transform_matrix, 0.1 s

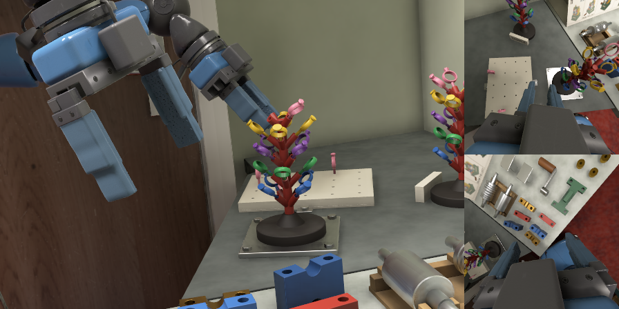R 432 -205 213, 34 1 -94, -46 -87 -18, 94. L 521 228 149, 60 -20 -77, -35 -93 -3, 28. Base. Camera 548 -781 350, -8 97 -24, 99 5 -11
right matrix: 0.817 -0.464 0.343 0.432 -0.499 -0.867 0.014 -0.205 0.290 -0.183 -0.939 0.213; gripper: 0.094
left matrix: 0.716 -0.354 0.602 0.521 -0.293 -0.935 -0.202 0.228 0.634 -0.032 -0.773 0.149; gripper: 0.028
base: 0.000 0.000 0.000

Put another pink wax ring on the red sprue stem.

right matrix: 0.817 -0.464 0.343 0.433 -0.499 -0.867 0.014 -0.205 0.290 -0.182 -0.939 0.213
left matrix: 0.673 -0.205 0.711 0.524 -0.156 -0.979 -0.135 0.255 0.723 -0.020 -0.690 0.100
